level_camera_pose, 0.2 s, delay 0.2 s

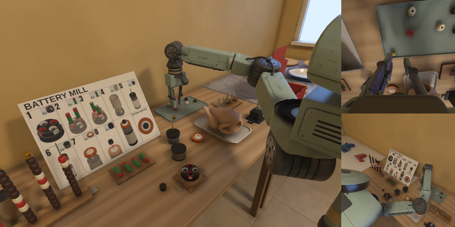R 6 420 829, 0 100 -1, 83 1 55, 28. Base. Camera 510, -3 50 86, 100 5 0
R501605457500600499583501555028 B500500500

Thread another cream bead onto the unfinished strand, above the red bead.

R511612480500600500585500553028
